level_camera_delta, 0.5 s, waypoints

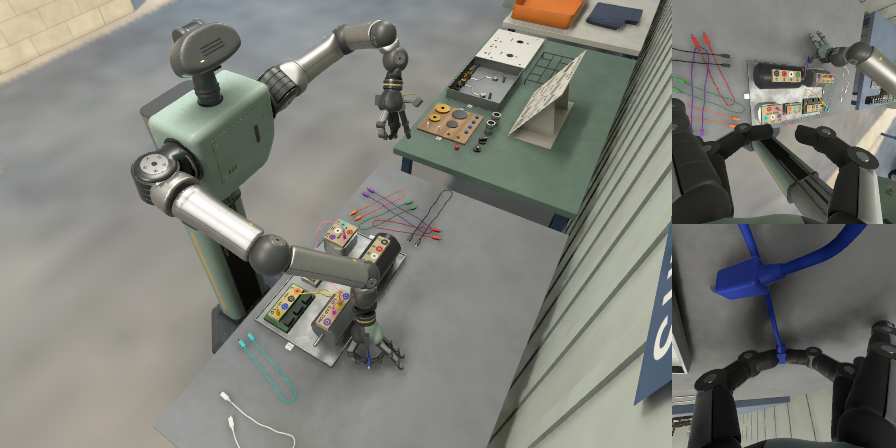R 57 1244 533, 7 87 -49, 100 -9 -1, 5, tips 0 -14 128, 23 96 134, 0 8 130, -23 90 139. L 131 834 1074, -9 83 -56, -53 -52 -68, 22, tips 0 21 129, 23 -103 129, 0 -19 130, -23 -100 132. Base. Camera 1247, -3 75 66, 100 4 0

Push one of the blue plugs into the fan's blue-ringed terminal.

R500394500507493501495t500508496i500489507m500487493r500490505 L500500500500500500501t500500500i500501500m500500500r500496496 B500500500
